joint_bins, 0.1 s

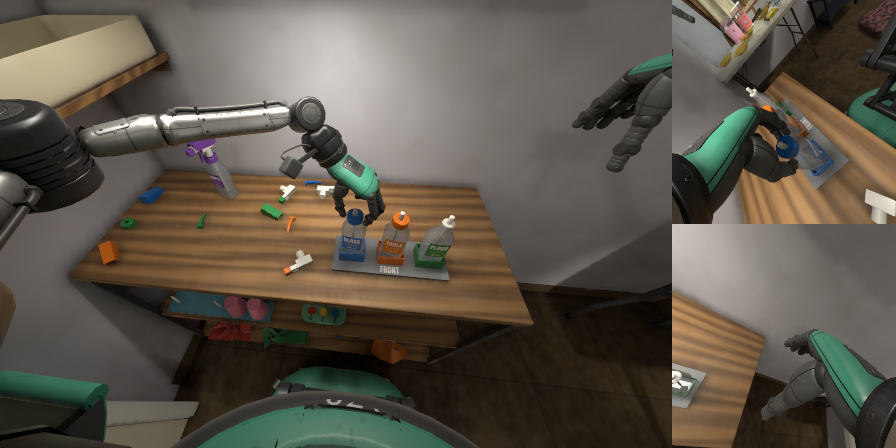R joints 72 79 -40 117 71 -88 42, 478 -352 356, 0 0 -100, 98 -17 0, 96, tips 15 -12 123, 21 106 124, 4 106 125, -13 107 122, -28 104 102. L joints 94 35 -95 94 116 -59 -53, 452 6 171, 0 1 -100, 22 98 1, 40, tips 15 -20 125, 24 -74 125, 6 -75 126, -10 -40 65, -22 -39 59. Torso joints 259. Base. Camera 127 9 546, 62 8 -78, 11 -99 -1

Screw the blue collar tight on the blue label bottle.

128 128 128 128 128 128 128 255 128 128 128 128 128 128 128 128 128 128 128 128 128 128 128 140 132 114 142 105 145 178 106 128 128 128 128 128 128 128 128 128 128 128 128 128 128 128 127 128 128 128
